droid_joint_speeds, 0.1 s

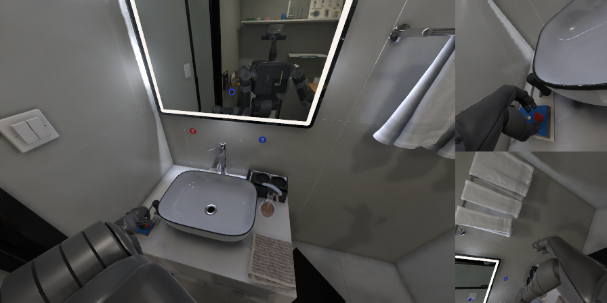R joints -6 32 45 120 93 -70 74, 384 -363 1127, 41 91 9, 85 -35 -38, 96, tips 15 -12 123, 21 106 124, 4 106 125, -13 107 122, -28 104 102. L joints -6 -9 74 115 18 -63 -24, 144 571 765, 3 13 -99, -62 -78 -12, 25, tips 15 -27 124, 24 -67 126, 6 -67 125, -10 -42 62, -22 -40 55. Torso joints 333. Base. Head 35 36. Camera 67 50 1440, 65 47 -60, 58 -82 -1

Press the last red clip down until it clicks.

[-0.01, -0.01, -0.01, -0.01, -0.01, 0.00, -0.02, 0.00, 0.000, 0.000, 0.000, 0.000, 0.000, 0.000, 0.000, 0.000, 0.000, 0.000, 0.000, 0.000, 0.000, 0.000, 0.000, -0.18, 0.43, -0.40, -0.33, -0.11, 0.12, 0.52, 0.74, 0.000, 0.000, 0.000, 0.000, 0.000, 0.000, 0.000, 0.000, 0.000, 0.000, 0.000, 0.000, 0.000, 0.000, 0.000, 0.007, 0.000, 0.000, 0.00, 0.00, 0.00]
